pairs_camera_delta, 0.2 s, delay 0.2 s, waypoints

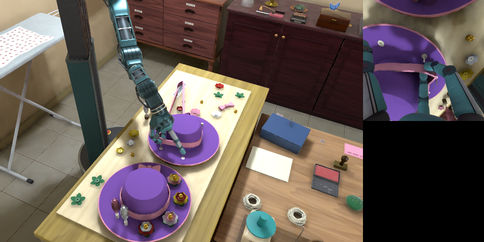R -80 80 1284, -3 71 70, -77 -47 44, 71, tips 0 -113 136, 9 5 151, -8 4 151. Base. Camera 1001, 5 -73 -68

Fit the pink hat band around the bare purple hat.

position x=-3 y=+7 z=+12 rotation rx=+1.2 ry=+1.8 rz=+0.4 grip=-16 thumb thumb_x=+0 thumb_y=+0 thumb_z=+0 index index_x=-9 index_y=-5 index_z=-4 middle middle_x=+8 middle_y=-5 middle_z=-6 | base forward=+0 left=+0 turn_left=+0.0
